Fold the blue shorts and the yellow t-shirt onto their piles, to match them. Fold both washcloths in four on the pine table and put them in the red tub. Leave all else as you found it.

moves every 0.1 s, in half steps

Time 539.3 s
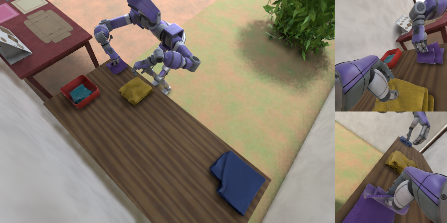C563 R406779501504600497570495429001t516532624i521548625m508549626r487547622e375758585 L458750455479598497597521511032t515476624i521430625m504429625r488429622e557740471

R488512513
R494506507501500498500
hold
R500500500500500500500
hold
R500500500
hold
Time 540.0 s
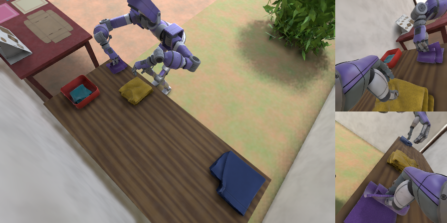C563 R404780503504600497570495429001t516532624i521548625m508549626r487547622e375759588 L458750455479598497597521511032t515476624i521430625m504429625r488429622e557740472

R497506503498500499500
R494512505
R491516508498500499500
R491520508498500499500
R493524508498500499500
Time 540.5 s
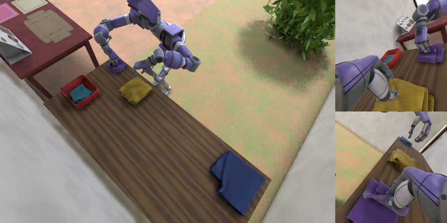C563 R402784504505600495570493429001t516532624i521548625m508549626r487547622e374761590 L458750455479598497597521511032t515476624i521430625m504429625r488429622e557740471

R494524507
R494520505
R497514503
hold
hold
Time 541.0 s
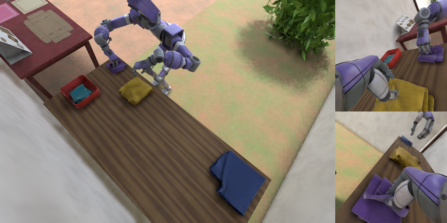C563 R401788506505600495570493429001t516532624i521548625m508549626r487547622e375764593 L458750455479598497597521511032t515476624i521430625m504429625r488429622e557740471

hold
R498502501502500501500t503532487i497483492m497490495r500502500
R494504505504500501500t501517494i499500499m496502498r499511501
R494504505505500504500t499498499i500514501m496516499r500519500
R497504503507500506500t499491500i500517500m498516500r499519500
R500502500508498509500t500489501i499521499m499515500r501513499
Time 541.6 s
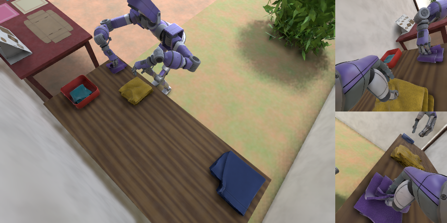C563 R400789507502600498570497429013t515531623i521558626m504561625r487563622e374763592 L458750455479598497597521511032t515476624i521430625m504429625r488429622e557740471

R500500500510500509500i499515499m500510500r501507499
R500498500508500509500t500497500i500507500m500505500r501503500
R500498500506500508500i501500500
R500498500507500506500t500501500i500498500
R499500502507500506500i500499500
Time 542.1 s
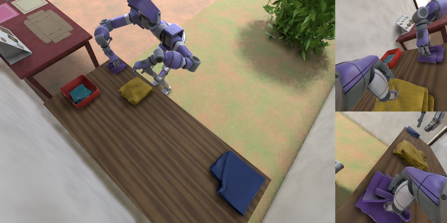C563 R400789507495600506570508430032t515523624i521570625m504570625r488570622e375760589 L458750455479598497597521511032t515476624i521430625m504429625r488429622e557740471

R494498507507500506500e499484498
R488498513507500506500
R483496516505500506500
R482496518505500504500
R482494518503500503500
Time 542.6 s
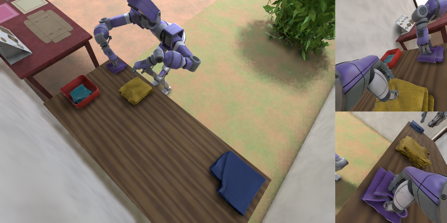C563 R396788510490599511570515430031t515524625i521570625m504570625r488570622e374757590 L458750455479598497597521511032t515476624i521430625m504429625r488429622e557740472

R482492518503500503500
R482488518
R480486519
R479478521497500497500
R482470520495500494500
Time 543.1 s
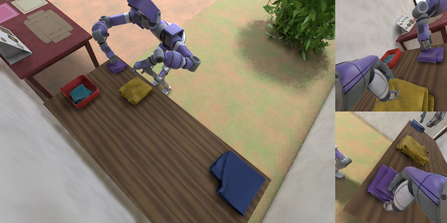C563 R391784516489599511570516430031t515524625i521570625m504570625r488570622e373756594 L458750455479598497597521511032t515476624i521430625m504429625r488429622e557740472

R485462516493500494500
R488460511492500491500
R492474506493500494500
hold
R500500500
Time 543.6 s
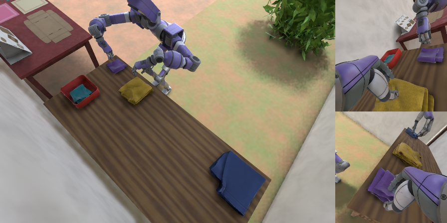C563 R389777518494600506570508430031t515524625i521570625m504570625r488570622e372754598 L458750455479598497597521511032t515476624i521430625m504429625r488429622e557740472

hold
Rt500497500i500503500m500502500r500503500
R499498496500508500500t500494500i500506500m500506500r500506500
R500496492502516501500
R500494487502524501500
R499494483500532500500e498490506
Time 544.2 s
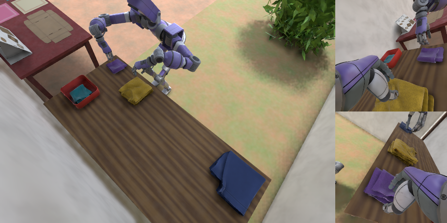C563 R389776516495600508560509420043t515518625i521576625m504576625r488576622e372753597 L458750455479598497597521511032t515476624i521430625m504429625r488429622e557740472

R499494483500534500500e498490508
R501496484500534500500e499492504
R501496482500534500500
R501496484502534501500
R501498484502534501500
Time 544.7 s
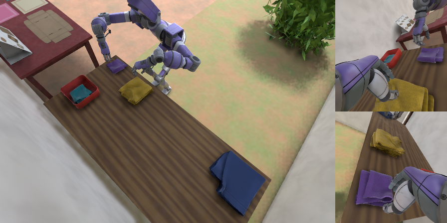C563 R389775511498599510531510405043t515518625i521576625m504576625r488576622e372751597 L458750455479598497597521511032t515476624i521430625m504429625r488429622e557740472

R501498482499534502500
R501500482499534502500
R503500484502534501500
R503500482502534501500
R503502482502534501500
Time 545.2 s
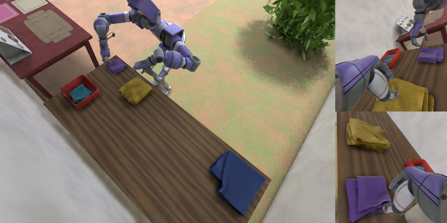C563 R390775506501599512499512401043t515518625i521576625m504576625r488576622e372749594 L458750455479598497597521511032t515476624i521430625m504429625r488429622e557740472

R503502482502534499500
R503504482502534499500
R504504480502532501500
R504506480502534501500e505488475
R504508480502534499500
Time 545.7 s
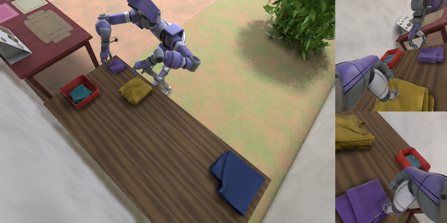C563 R391776501505599513467514407043t515518625i521576625m504576625r488576622e374748587 L458750455479598497597521511032t515476624i521430625m504429625r488429622e557740472

R505508483502534499500
R506508481502534499500
R506508481502534499500
R506512481504534501500
R506512481504532501500
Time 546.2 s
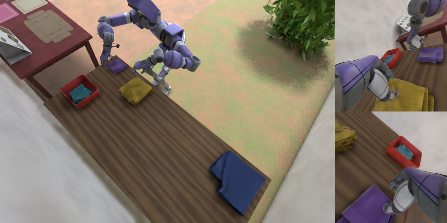C563 R392779496510599513439517422043t515518625i521576625m504576625r488576622e376747579 L458750455479598497597521511032t515476624i521430625m504429625r488429622e557740472

R505508485502526501500
R505506489500518500500
hold
hold
hold
hold
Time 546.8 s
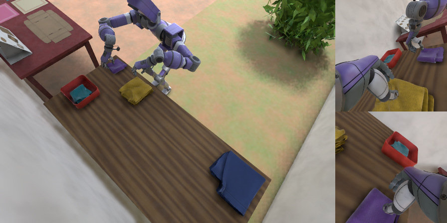C563 R393780494512598512431517430043t515518625i521576625m504576625r488576622e378747574 L458750455479598497597521511032t515476624i521430625m504429625r488429622e557740472

R498512501501502498500
R497524503502506499500
R494538505502508499500
R495544503501508498500e498516508
R497538503501506498500
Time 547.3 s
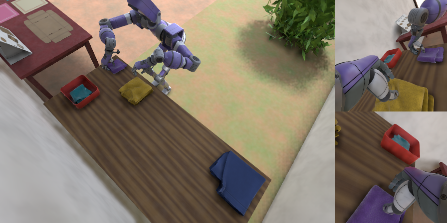C563 R392788495514598513427519434043t515518625i521576625m504576625r488576622e378750575 L458750455479598497597521511032t515476624i521430625m504429625r488429622e557740472

R499526504500504500500
R499512502
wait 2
R500500500
R500504500
R500506500
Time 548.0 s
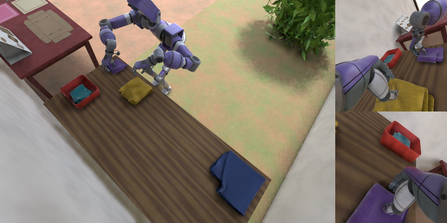C563 R392791495514598513427519435043t515518625i521576625m504576625r488576622e378752576 L458750455479598497597521511032t515476624i521430625m504429625r488429622e557740472

R501508502
R501508502
R502508501
R502508501
R502508501t500499500
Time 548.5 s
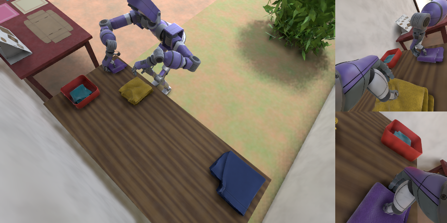C563 R392793496514598513427519435043t515518625i521576625m504576625r488576622e378753576 L458750455479598497597521511032t515476624i521430625m504429625r488429622e557740472

R499508502
R499508502
hold
R502506501
hold
R501508502t500498500
hold
Ri500501501
hold
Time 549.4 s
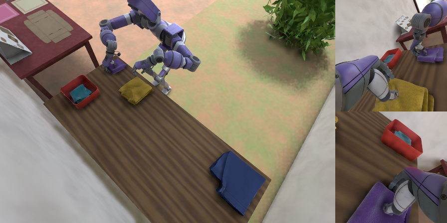C563 R392794496514598512427519435043t515518624i521576625m504576625r488576622e378754577 L458750455479598497597521511032t515476624i521430625m504429625r488429622e557740472

R501508502502500499500t500501500i500498500m500497500r500497500
Rt500504500i500495500m500495500r500494500
R501508502505502497500t500504500m500495500
R503508503t500504500i500495500m500495500r500494500
R503508503505500497500t500504500i500495500m500495500r500494500
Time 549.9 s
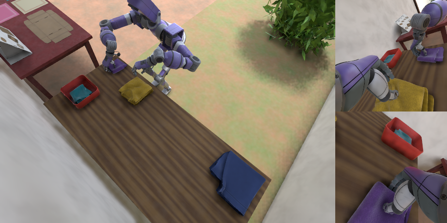C563 R393794496516598514426521436035t515520624i521571625m504570625r488569622e378754576 L458750455479598497597521511032t515476624i521430625m504429625r488429622e557740472

Rt500504500i500495500m500495500r500494500
Rt500504500i500495500m500495500r500494500
R503506503502500499500t500505500i500495500m500495500r500494500
R503506503503500497500t500505500i500495500m500495500r500494500
R501508502t500505500i500495500m500495500r500494500
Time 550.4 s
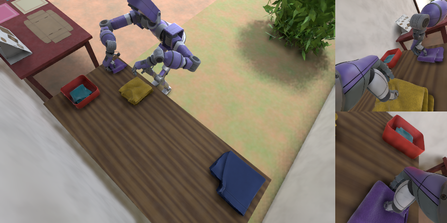C563 R393794497518597516427524436024t515524625i521564625m504563626r488560622e378754576 L458750455479598497597521511032t515476624i521430625m504429625r488429622e557740472

R501508502502500499500t500506500i500495500m500495500r500494500
R503506503502500499500t500506500i500495500m500494500r500494499
R503506503502500499500t500507500i500495500m500494500r500494499
R501508502502500499500t500501500i500494500m500494500r500494499
R501508502502500499500i500493499m500494499r500495500
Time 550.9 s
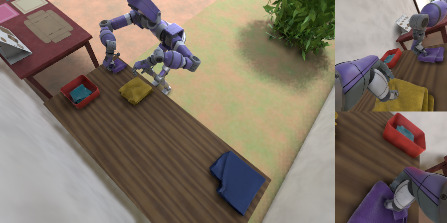C563 R394794497519597517427526437015t515526625i521558626m504555626r487551621e378754575 L458750455479598497597521511032t515476624i521430625m504429625r488429622e557740472

R503508503502498499500i500493499m500493499r500495500
R503506503501498498500i500493499m500494499
R503506503501500496500t500502499m500494499
Ri500494499m500495499
Ri500494499
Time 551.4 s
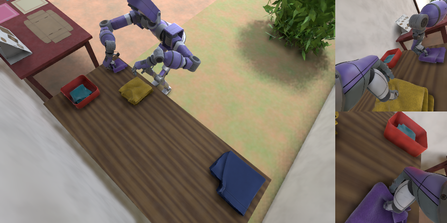C563 R394794498521596519428528437013t515523625i521551626m504550626r487547621e378754575 L458750455479598497597521511032t515476624i521430625m504429625r488429622e557740472

Rt501519496i499493497m500496497
Rt502532491i498487494m501493496
Rt504542484i498483491m501489494
hold
R500506500t505539484i499483491m501488494
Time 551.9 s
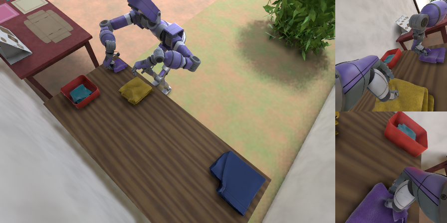C563 R395794498521596519428528437005t514529624i520548625m504550626r487547621e378754575 L458750455479598497597521511032t515476624i521430625m504429625r488429622e557740472

hold
R500504500m501487493
R500500500499500502500t505538484i498481490
R500492500
R500484500497500503500
R502476501494500505500i498480490
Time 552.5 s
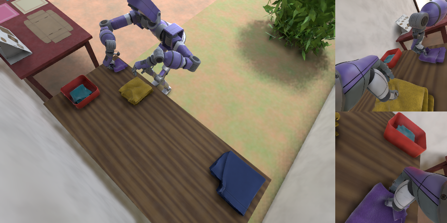C563 R395792498520596518428527436004t515530624i521549625m504550626r487548622e378753575 L458750455479598497597521511032t515476624i521430625m504429625r488429622e557740472

R501472502494500507500i498479490
R503472503496500505500
R503472503496500505500
R503474503496500505500t505538484
R505474504496500505500
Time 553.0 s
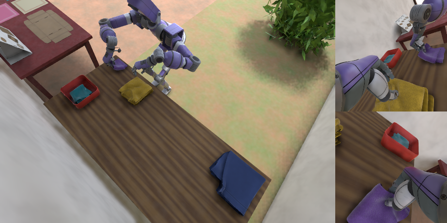C563 R395785498515598514426520435004t515530625i521549625m504550626r487548622e378750576 L458750455479598497597521511032t515476624i521430625m504429625r488429622e557740472

R507472504496500505500
R509474505496500505500
R508474507497500503500
R507480506497500503500i497479489
R505486504
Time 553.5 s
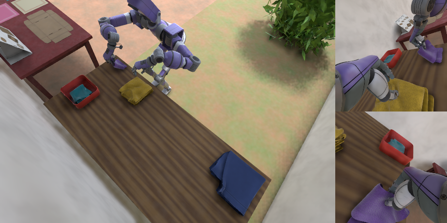C563 R397778500511599510426515435004t515530625i521549625m504550627r487548622e377747576 L458750455479598497597521511032t515476624i521430625m504429625r488429622e557740472

hold
R500498500
Rt504538483
hold
R500498500498500501500
R501492502
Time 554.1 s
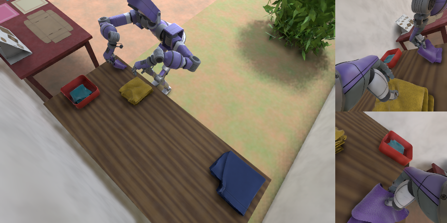C563 R397777500510599510426514435004t515531625i522550625m504550627r487548622e377747576 L458750455479598497597521511032t515476624i521430625m504429625r488429622e557740472

R505484506497500503500
R505474506494498505500
R505466504494498507500e496478507
R505464504493498508500
R506464502493498508500
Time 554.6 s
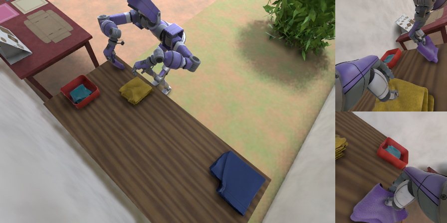C563 R398770501505600505426507433004t515531625i522550626m504550627r487549622e377742577 L458750455479598497597521511032t515476624i521430625m504429625r488429622e557740471

R502464499494498507500e501468504
R501466498494498507500e499460510
R499466496494498507500e500468506
R498466493494498505500e502478501
R498470493494498505500
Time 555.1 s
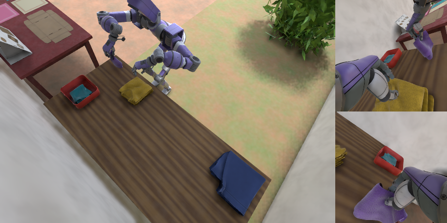C563 R398760500499600499427498432004t515532625i522550626m504551627r487549622e377734578 L458750455479598497597521511032t515476624i521430625m504429625r488429622e557740472

R499480496
hold
R499498498499500502500
hold
R500500500
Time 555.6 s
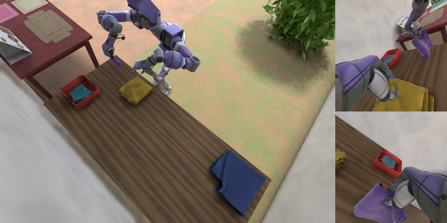C563 R398758499497600497427496431004t515532625i522550626m504551627r487549622e377733578 L458750455479598497597521511032t515476624i521430625m504429625r488429622e557740471

hold
hold
hold
hold
hold
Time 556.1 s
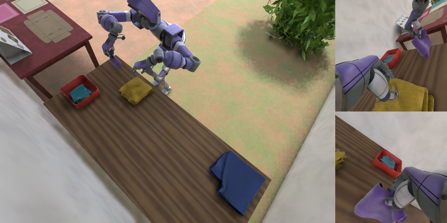C563 R398758499497600497427496431004t515532625i522550626m504551627r487549622e377733578 L458750455479598497597521511032t515476624i521430625m504429625r488429622e557740471

hold
hold
hold
hold
hold
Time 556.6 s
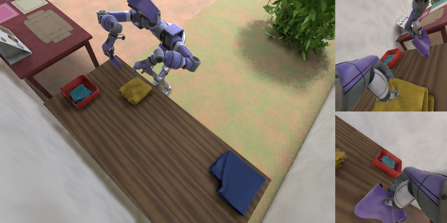C563 R398758499497600497427496431004t515532625i522550626m504551627r487549622e377733578 L458750455479598497597521511032t515476624i521430625m504429625r488429622e557740471

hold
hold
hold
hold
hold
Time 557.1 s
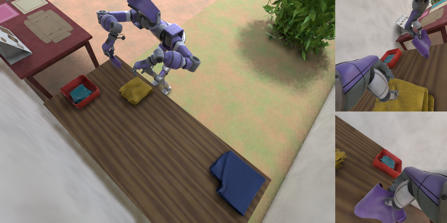C563 R398758499497600497427496431004t515532625i522550626m504551627r487549622e377733578 L458750455479598497597521511032t515476624i521430625m504429625r488429622e557740471

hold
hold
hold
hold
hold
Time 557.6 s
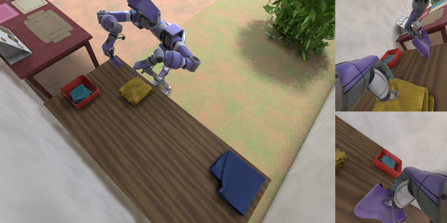C563 R398758499497600497427496431004t515532625i522550626m504551627r487549622e377733578 L458750455479598497597521511032t515476624i521430625m504429625r488429622e557740471

R494488500
R485476500498500501500
R475468499498502501500
R468464497498502501500
R464464496497502503500
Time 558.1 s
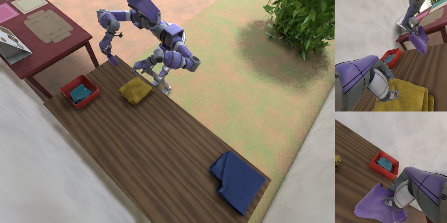C563 R393751499496600496427495432004t515532625i522550626m504551627r487549622e377731579 L458750455479598497597521511032t515476624i521430625m504429625r488429622e557740471

R464470496
R460476494498502501500
R459480492497502503500
R455480491
R453484488
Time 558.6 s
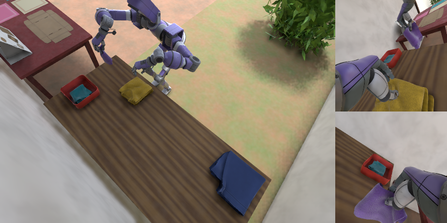C563 R382745497494600494426492433004t515532625i522550626m504551627r487549622e377729581 L458750455479598497597521511032t515476624i521430625m504429625r488429622e557740471

R450486487498502501500e501490502
R451490488497502503500
R459494490
R473500492
R487500496
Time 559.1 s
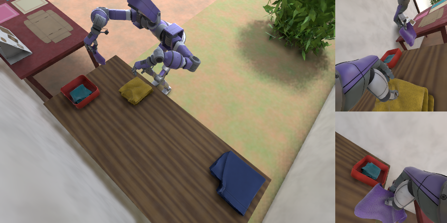C563 R370742494493600493426490434004t515532625i522550626m504551627r487549622e377728581 L458750455479598497597521511032t515476624i521430625m504429625r488429622e557740472

hold
hold
R500500500
hold
hold
